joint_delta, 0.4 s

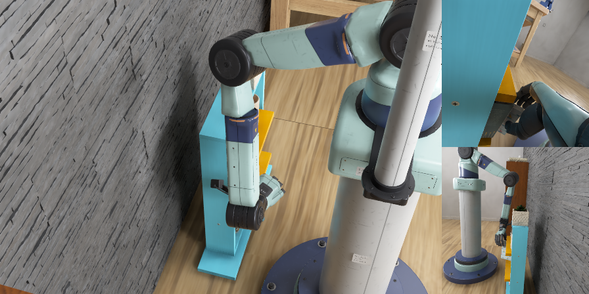R joints -81 118 19 74 75 -75 30, 126 291 294, 37 18 -91, 89 -36 29, 41, tips 15 19 124, 21 75 126, 4 75 126, -12 75 122, -28 78 109. Camera -894 64 1608, 65 21 -73, 29 -96 -2

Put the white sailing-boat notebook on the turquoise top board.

R424500438466594575498499t500500500i500500500m500500500r500500500l500500500
